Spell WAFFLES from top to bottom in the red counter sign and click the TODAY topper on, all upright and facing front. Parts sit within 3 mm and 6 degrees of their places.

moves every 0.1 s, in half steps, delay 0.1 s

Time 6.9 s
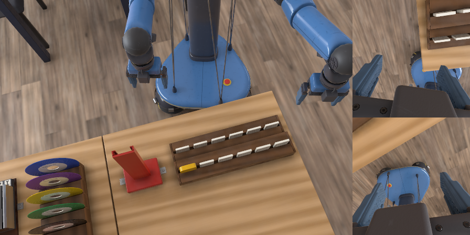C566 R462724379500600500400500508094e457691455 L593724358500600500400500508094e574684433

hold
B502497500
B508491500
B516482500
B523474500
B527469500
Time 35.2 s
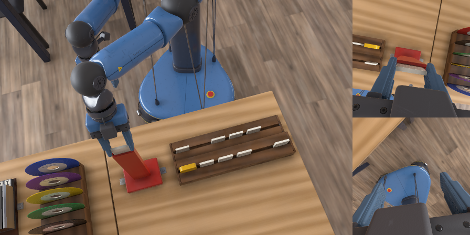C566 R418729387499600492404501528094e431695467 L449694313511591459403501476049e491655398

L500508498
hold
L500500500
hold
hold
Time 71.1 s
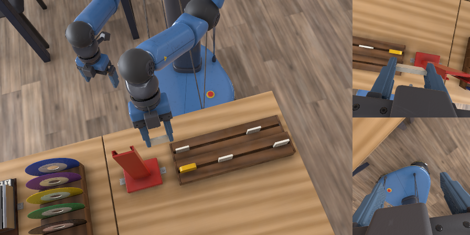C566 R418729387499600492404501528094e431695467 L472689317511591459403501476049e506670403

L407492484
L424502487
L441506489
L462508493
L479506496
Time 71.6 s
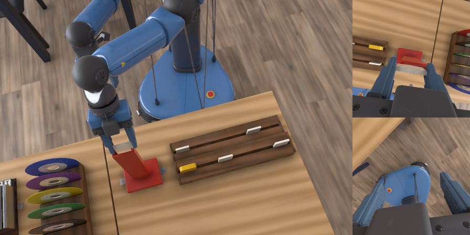C566 R418729387499600492404501528094e431695467 L450688313511591459403501476049e492656398

L489502498
hold
hold
L502504502
L502510502
L502516502
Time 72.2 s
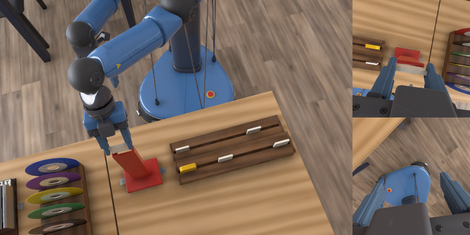C566 R418729387499600492404501528094e431695467 L449689312510591459403500476049e491654397

L500520502
L500522500
L500520500
L500514500
L500508500
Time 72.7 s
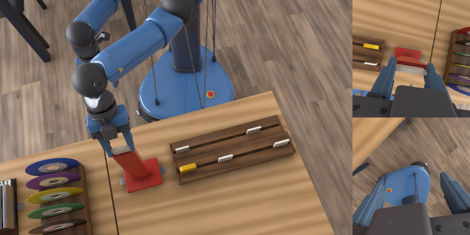C566 R418729387499600492404501528094e431695467 L449694312510591459403500476049e491656398

hold
hold
hold
L502500500500500500518
hold
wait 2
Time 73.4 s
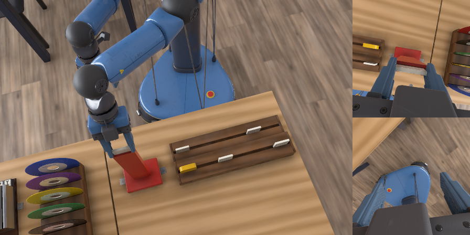C566 R418729387499600492404501528094e431695467 L449696312510591459403500476052e492656398

hold
hold
L500494508
L500488518
L516486529
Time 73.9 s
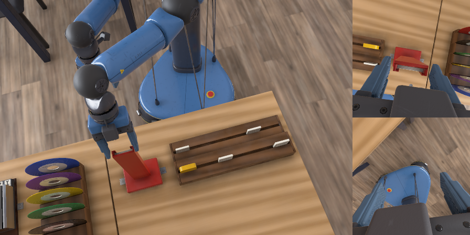C566 R418729387499600492404501528094e431695467 L449695313510591459403500476067e492656399

L547486540
L573494541
L588508533
L588532523
L578558513
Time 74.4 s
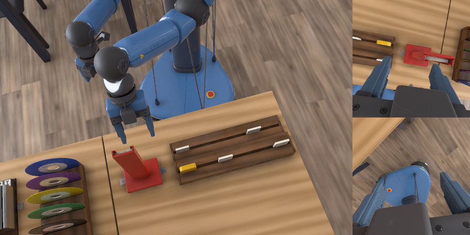C566 R418729387499600492404501528094e431695467 L463693322510591459403500476067e501670406

L562578504
L546588497
L537594493
L531596490
L529596490
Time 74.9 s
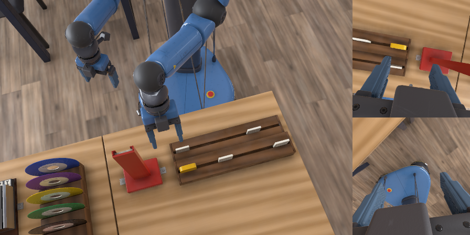C566 R418729387499600492404501528094e431695467 L479715323510591459403500476067e512680414

L529596490
L526592489
L524586489
L520574490
L515558491
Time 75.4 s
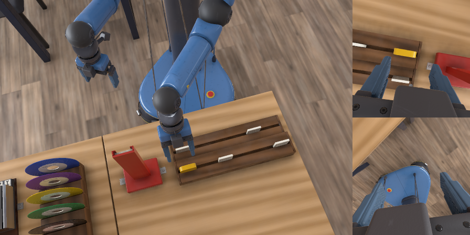C566 R418729387499600492404501528094e431695467 L486741320510591459403500476067e516682415

L511542492
L505526495
L502512498
hold
L500500500
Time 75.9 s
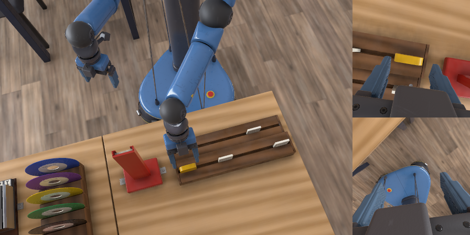C566 R418729387499600492404501528094e431695467 L489752318510591459403500476067e517681413

hold
hold
L502508498
L505518495
L507528493
L506536491
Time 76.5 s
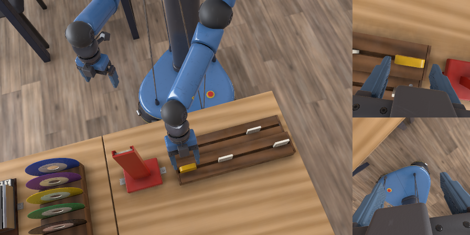C566 R418729387499600492404501528094e431695467 L490755318510591459403500476067e516680412

L504534491
L501528494
L501518496
L502510498
hold
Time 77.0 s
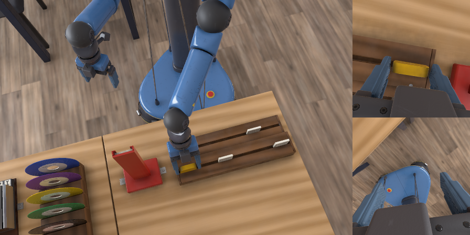C566 R418729387499600492404501528094e431695467 L490763316510591459403500476067e514676406

hold
L500500500498500500460
L500500500500500500460
L500498500500500500460
L500498500500500500460
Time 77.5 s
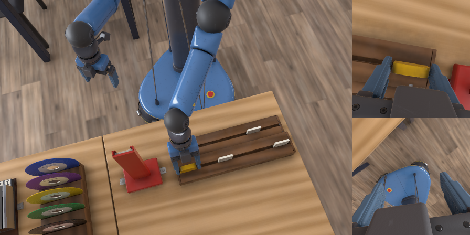C566 R418729387499600492404501528094e431695467 L490763316510591459403500476058e514675405

L500500502500500500490
L500500500500500500490
L500498500500500500490
L500488500
L500476500
L498454500
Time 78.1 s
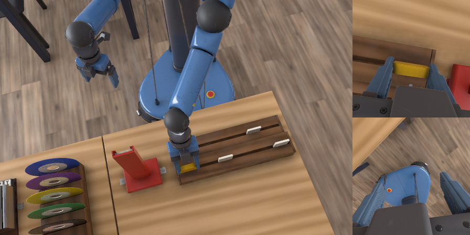C566 R418729387499600492404501528094e431695467 L490762316510591459403500476057e515676406

L496430501
L490412502
L484402503
L478400502
L474402501
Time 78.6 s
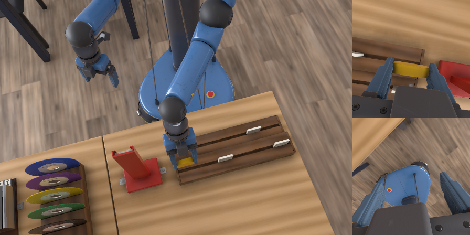C566 R418729387499600492404501528094e431695467 L488742316510591459403500476057e516680412

L472402502
L472402502
L470402504
L470402504
L468402502
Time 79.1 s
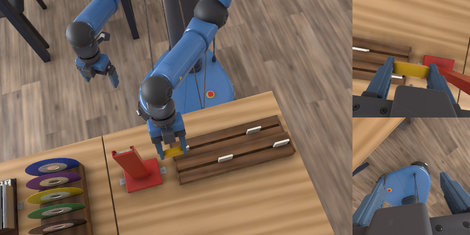C566 R418729387499600492404501528094e431695467 L481715317510591459403500476057e512678410

L459406500
L444420497
L429434492
L420458489
L418480488
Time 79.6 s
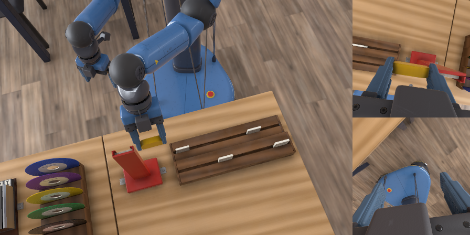C566 R418729387499600492404501528094e431695467 L467691316510591459403500476057e502667402

L429498490
L445506492
L466506494
L481502496
L491502498
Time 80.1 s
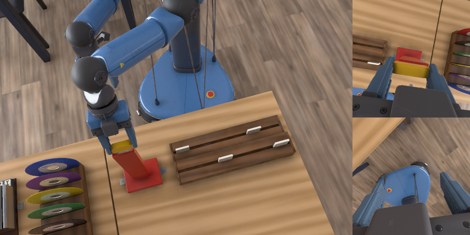C566 R418729387499600492404501528094e431695467 L450690313511591459403501476057e492656398

L498500500
hold
hold
L500500500
L500504500
L500506500
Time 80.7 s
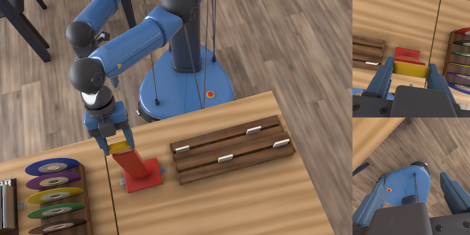C566 R418729387499600492404501528094e431695467 L449690313510591459403500476057e491655398

L500508500
L500510500
L500512500
L500510500
L500508500
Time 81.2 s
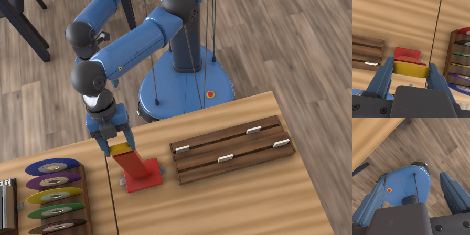C566 R418729387499600492404501528094e431695467 L449693313510591459403500476057e491655398

L500510500
L500510500
L500510500500500500500
L502514500
L502518500
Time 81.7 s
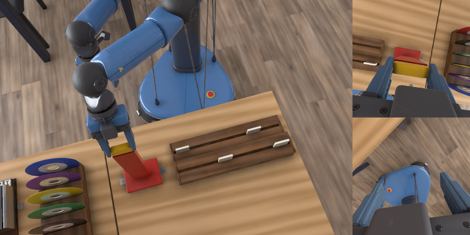C566 R418729387499600491404501528094e431695467 L449694313510590459403500476057e491656398

L502524498
L502528498
L502532500
L502536498
L502540498
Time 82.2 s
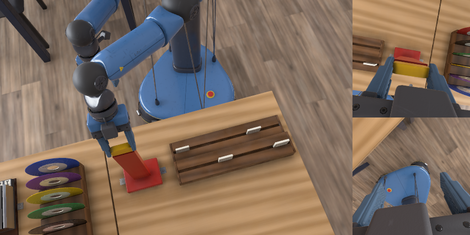C566 R419729388499600491404501528094e431695467 L449695313510590458403500476057e491656398

L502544498
L502550498
L499506496504500499500
hold
hold
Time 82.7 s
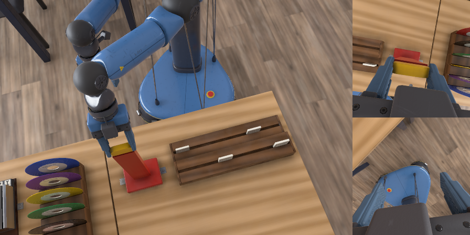C566 R419729387499600492404501528094e431695467 L449695313510590457403500476057e491656399

hold
hold
hold
L500500498504500499500
L500498498
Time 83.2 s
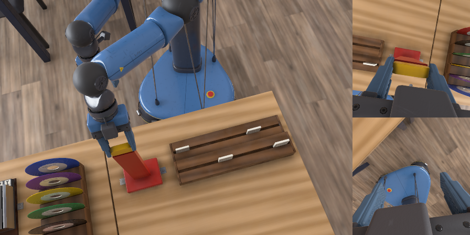C566 R418729387499600491404501528094e431695467 L449695313510590458403500476057e491656399

L500496498
hold
hold
L500500500500500500500
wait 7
L500500500500500500537
hold
hold
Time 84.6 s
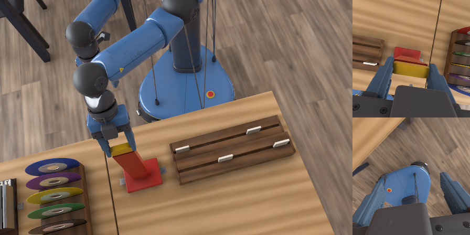C566 R418729387499600492404501528094e431695467 L449695313510590459403500476057e491656399

hold
hold
hold
hold
hold
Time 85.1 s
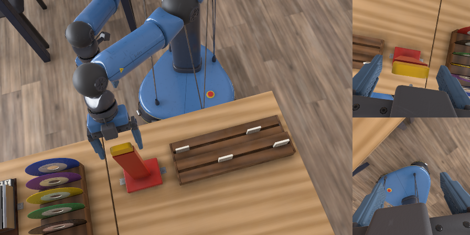C566 R418729387499600492404501528094e431695467 L449695313510590459403500476094e491656399

L501496504
L498490513502500500500
L493484528
L487484556504500499500
L481490579508500500500
L479498590511500502500
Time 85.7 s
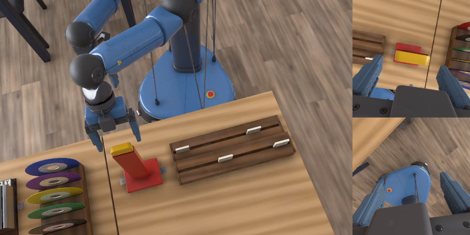C566 R418729387499600492404501528094e431695467 L447692319510591460403500476094e491659402

L479508588513500504500
L482512575513500502500
L487510558511500502500
L491506536
L496504521504500499500
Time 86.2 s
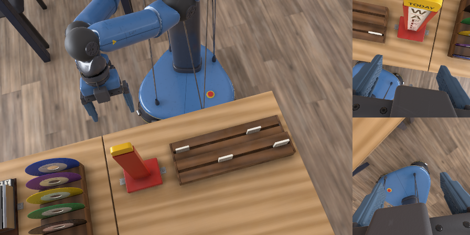C566 R418729387499600492404501528094e431695467 L442693341508595470403500476094e490666411

hold
hold
L500498500
hold
hold
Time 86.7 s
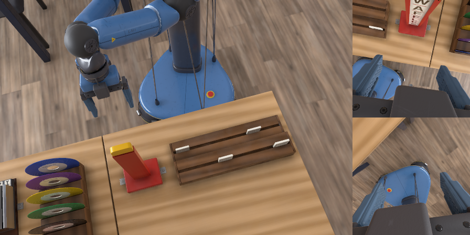C566 R418729387499600492404501528094e431695467 L441694343508595471403501476094e490667412

hold
L500500502
hold
hold
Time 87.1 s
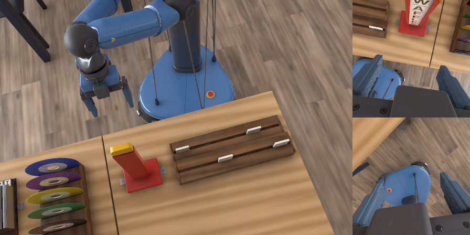C566 R418729387499600492404501528094e431695467 L441694344508595471403501476094e490667412

R500500500
done
